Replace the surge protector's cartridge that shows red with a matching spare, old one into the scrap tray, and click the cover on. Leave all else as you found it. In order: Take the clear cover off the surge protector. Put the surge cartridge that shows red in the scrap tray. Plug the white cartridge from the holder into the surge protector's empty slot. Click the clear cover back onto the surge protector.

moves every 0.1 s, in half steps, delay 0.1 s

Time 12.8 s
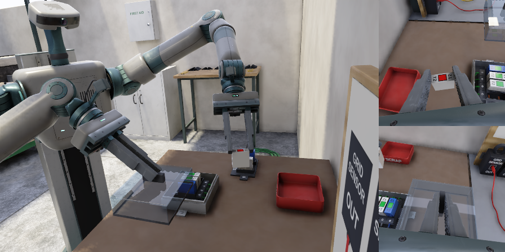C519 R478570381573564475467500406011e361561361 L533577416498568427400499502044e526495543

L635508464500460497500
L620510468500458497500
L601512473500464497500
L586518475500476497500
L568526479
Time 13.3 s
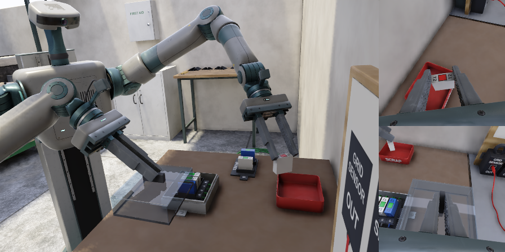C519 R478570381573564475467500406011e362561361 L559580409517568429403500476044e524492529

L545538488
L525532497
L508520500
hold
hold
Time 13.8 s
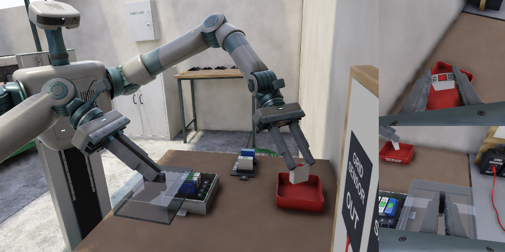C519 R479570381573564475467500406011e361561361 L567586407520568430404500473044e526499525

hold
hold
L496512501
L496526501
L496544501
L499552501500498500500
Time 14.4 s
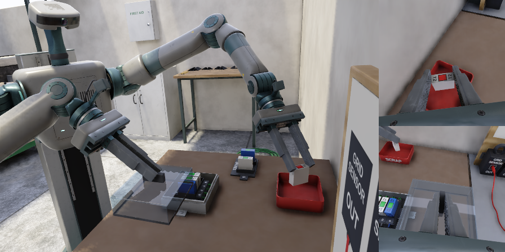C519 R478570381573564475467500406011e361561361 L567588407520568430404500473044e526500524

L499546501
L496534501
L497518503
L496506501
hold
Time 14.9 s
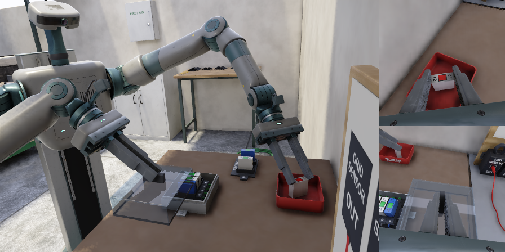C519 R478570381573564475467500406011e361561361 L567597407520568430404500472044e527502520

hold
L496500501500500500520
hold
hold
hold
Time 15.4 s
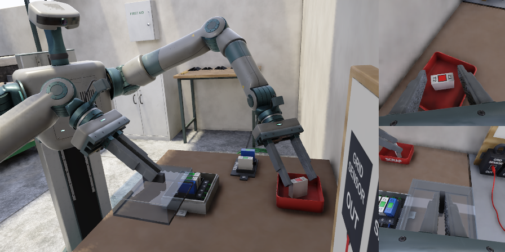C519 R479570381573564475467500406011e361561361 L567597407520568430404500472064e527502520

L497492500
L497478500
L496460504
L488444516
L476438533500504500500e496470547
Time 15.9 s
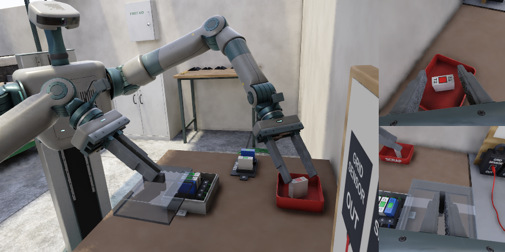C519 R479570381573564475467500406011e361561361 L567594407521568430404500472064e526501521

L463448547500516500500e518510587
L453462560500530500500e540562622
L442474574500542500500e547596644
L433478592500548500500e536590644
L422480603500552500500e519568633
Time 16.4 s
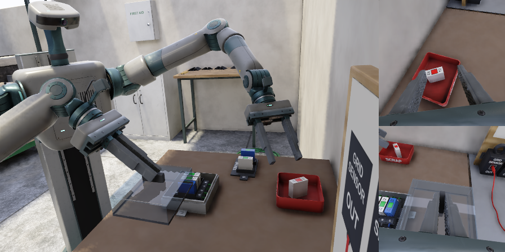C519 R478570381573564475467500406011e361562361 L558585418509568428401500488064e529503539

L417482606500552500500e505546616
L419486597499554501500e500538589
L429494585499552501500e497528567
L440504573499542501500e497520550
L449516564500528500500e495516543
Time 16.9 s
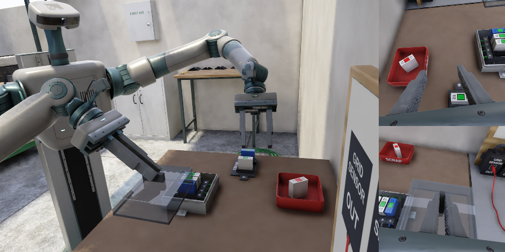C519 R478570381573564475467500406011e361562361 L543583437483568429403501523064e531513563

L461530549501514501500e496510527
L475536531e499506510
L486528514e501500496
Le503500491
hold
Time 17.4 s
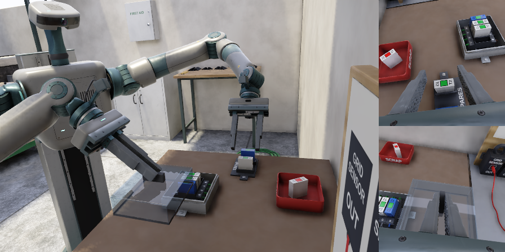C519 R479570381573564475467500406011e361562361 L537589445477568431405500532064e530515569

hold
hold
L499512501
L499528501
L499540501
L499540501e507516484
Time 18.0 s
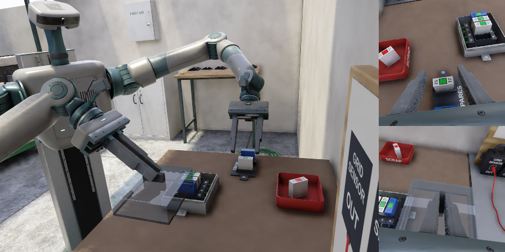C519 R479570381573564475467500406011e361561361 L537592445477568431405500532064e530515569

L499528501e505508486
Le504506487
L497502500
hold
hold
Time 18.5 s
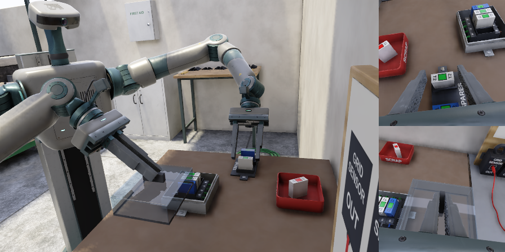C519 R479570381573564475467500406011e361561361 L538597445477568431405500532064e531517567

hold
L496498501500502500460
L496498501500502500460
L497496500500500500460
L497496500500500500490
L497490500499500499490
L497476500499500499490
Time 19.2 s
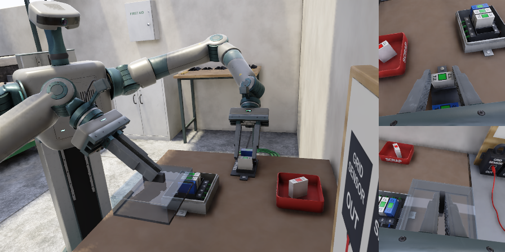C519 R479570381573564475467500406011e361562361 L538597446476568431405500532044e531518567

L497452500
L497426500
L484410496
L463408486
L433424471
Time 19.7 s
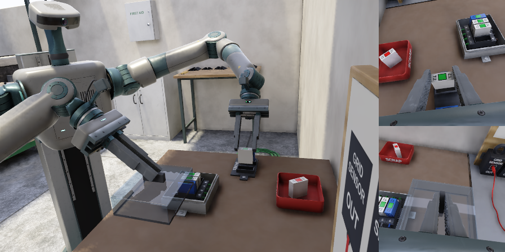C519 R479570381573564475467500406011e361562361 L537586445477568430405500532044e529511569

L405446458
L385468449
L375482445
L375492445
L378500448
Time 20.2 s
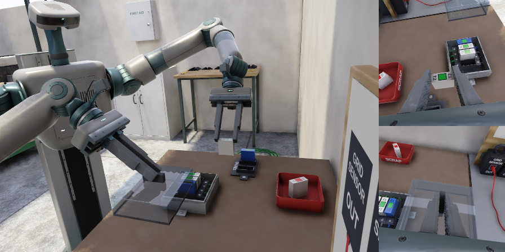C519 R479570381573564475467500406011e361562361 L517577436477568431405500532044e525496559

L392506454
L410514463
L436522474
L460538484
L479546493
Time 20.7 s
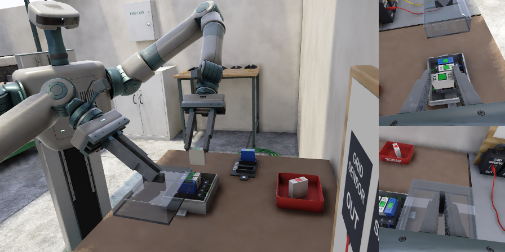C519 R478570381573564475467500406011e362561361 L499579427477568431405500532044e521486545

L490546499
L496536501
L497520500
hold
hold
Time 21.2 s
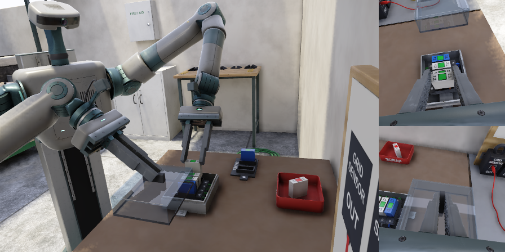C519 R479570381573564475467500406011e362561361 L496587426476568431405500532044e522488539

L499498501
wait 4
L499498501
hold
hold
L499502501
L499508501
L499514501
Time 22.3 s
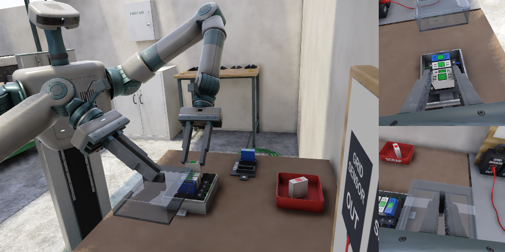C519 R478570381573564475467500406011e361562361 L497588426476568431405500532044e523488539

L499520501
L499524501
L499526501
L499528501501500499500
L499534501504500499500
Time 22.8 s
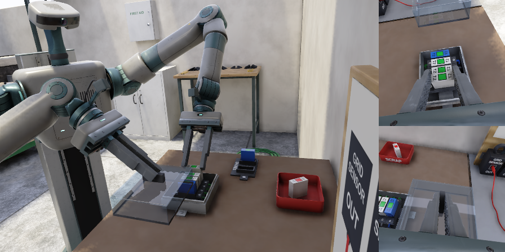C519 R478570381573564475467500406011e361561361 L497591426476568430405500532044e524491537

L499536501507500498500
L500538503507500498500
L500542503508500497500
L500542503
L499540504
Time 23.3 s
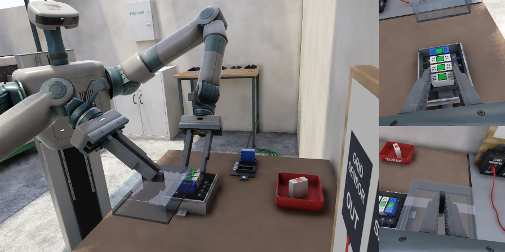C519 R478570381573564475467500406011e361562361 L497594426477568431405501532044e524492535

L499538504
L499526504507500498500
L499514504504500501500
L497502503501500501500
L497492503
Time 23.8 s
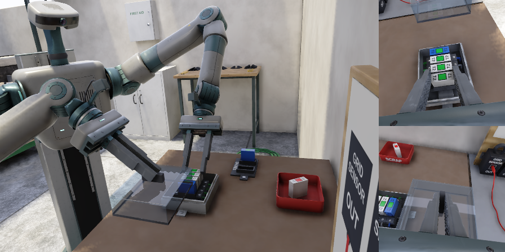C519 R478570381573564475467500406011e361562361 L497594426477568430405501532044e524492535

L499490501500500503500
hold
hold
hold
hold
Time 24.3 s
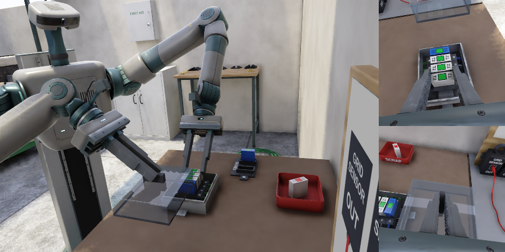C519 R479570381573564475467500406011e362561361 L497594426476568430405500532044e524492536

L497496503500500500500
hold
hold
hold
L499498501
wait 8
L497498500500500500518
hold
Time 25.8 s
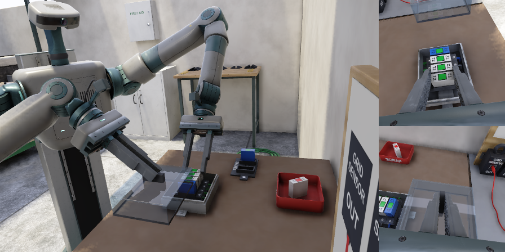C519 R478570381573564475467500406011e361561361 L497594426476568430405500532045e525493536

hold
hold
L497488503
L497468503
R500498508 L500446511
R509498525 L506430525
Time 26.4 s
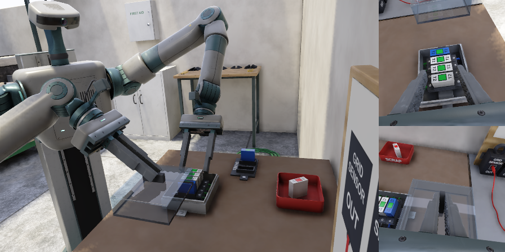C519 R479570381573564475467500406011e361562361 L497593426476568431405500532062e524492537

R522500552 L514428552
R539502586 L524434582
R553506612 L534444608
R560508631 L540450622500500500500
R560512631 L540454628
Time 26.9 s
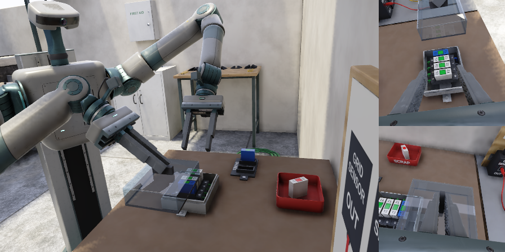C519 R484571392573564475467500406011e372562364 L500580437476568430405500532062e521488556

R554516622 L539456627501498499500
R545524603 L533462615
R532536579e561522540 L524472590
R521546551e534528528 L515482559
R509558525e507538515 L506490531
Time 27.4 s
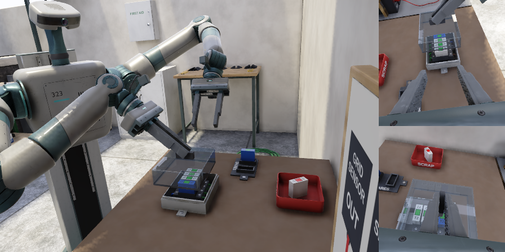C519 R495575416573564474467500406011e394565375 L508571462477567430405501531062e515497589

R502558510e494538509
R497548503
R496536501
R497530503
R499528501501500501500
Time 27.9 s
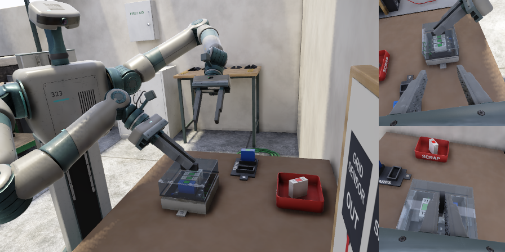C519 R497586419573564475467500406011e394571377 L509570466477568430405500532062e514499593

R497528500503500506500
R496534501
R496540501503500508500
R497542500
hold
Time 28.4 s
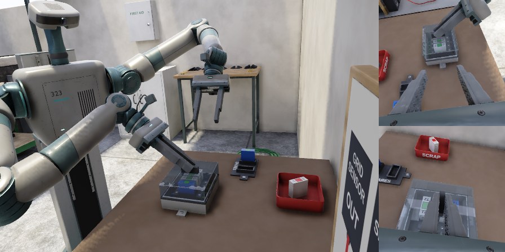C519 R497588419573563475467500406011e394573377 L509570466477568430405501532062e514499593

R496534501
R497522500503500506500
R497510500501500504500
R497500500501500501500
R497494500500500500500
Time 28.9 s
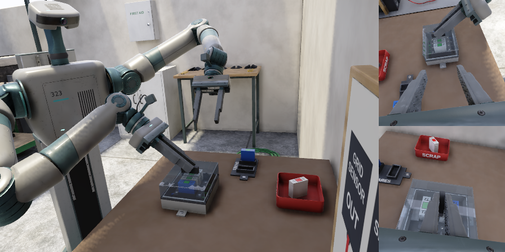C519 R497588419573563475467500406011e394573377 L509570466477568430405500532062e514499593

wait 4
R497496500
hold
hold
hold
R497498500500500500533
hold
hold
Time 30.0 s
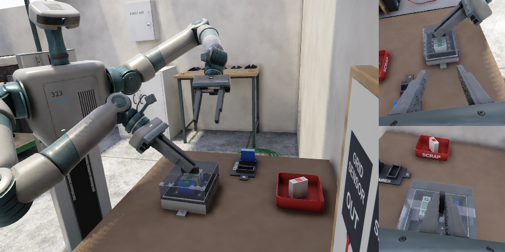C519 R497588419573563475467500406011e394573377 L509570466477568430405500532062e514499593

hold
hold
hold
R496498501
R496484501
R497462500
